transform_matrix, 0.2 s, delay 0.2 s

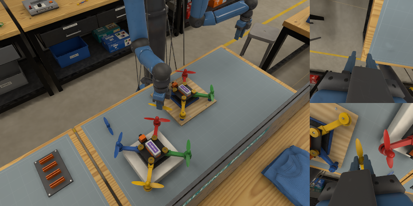R 464 -269 918, 0 -1 -100, 70 -71 0, 17. L 191 480 910, 0 0 -100, 18 -98 0, 33. Base. Camera 1003 -582 1720, -55 29 -78, 47 89 0
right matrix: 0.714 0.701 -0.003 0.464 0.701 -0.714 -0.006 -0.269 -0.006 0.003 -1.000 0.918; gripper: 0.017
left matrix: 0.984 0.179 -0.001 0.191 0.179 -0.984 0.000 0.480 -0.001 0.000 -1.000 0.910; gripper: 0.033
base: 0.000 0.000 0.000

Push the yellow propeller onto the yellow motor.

right matrix: 0.603 0.798 -0.001 0.514 0.798 -0.603 -0.004 -0.190 -0.004 0.002 -1.000 0.912; gripper: 0.000
left matrix: 0.984 0.179 -0.001 0.191 0.179 -0.984 -0.001 0.480 -0.001 0.000 -1.000 0.910
